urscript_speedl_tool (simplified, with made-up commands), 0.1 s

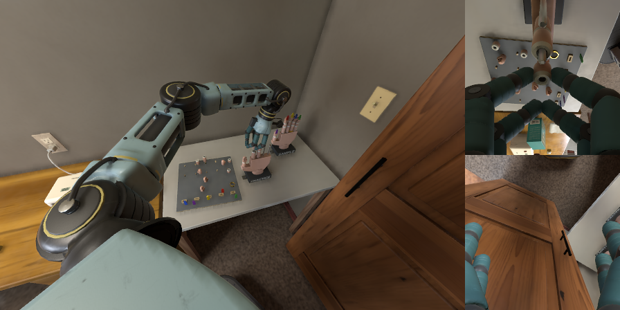R 364 47 66, 0 100 0, -78 0 63, 112, tips 19 -66 131, 19 66 131, -19 66 131, -19 -66 131. L 78 430 478, -30 95 -8, 28 1 -96, 12, tips 18 14 131, 19 -15 131, -19 -7 129, -19 6 129. Base. Head 39 46. Camera 652, 0 72 70, 100 0 0

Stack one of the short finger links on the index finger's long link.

right: speedl(in_tool([0.000, 0.000, 0.000, 0.00, 0.00, 0.00]), a=5)
right: rq_move(0)
right: set_thumb([0.000, 0.000, 0.000])
right: set_index([0.000, 0.000, 0.000])
right: set_middle([0.000, 0.000, 0.000])
right: set_ring([0.000, 0.000, 0.000])
left: speedl(in_tool([0.015, 0.000, 0.035, 0.00, 0.00, 0.00]), a=5)
left: rq_move(255)
left: set_thumb([0.000, 0.000, 0.000])
left: set_index([0.000, 0.000, 0.000])
left: set_middle([0.000, 0.000, 0.000])
left: set_ring([0.000, 0.000, 0.000])
set_base([0.000, 0.000, 0.00])
set_head([0.00, 0.00])
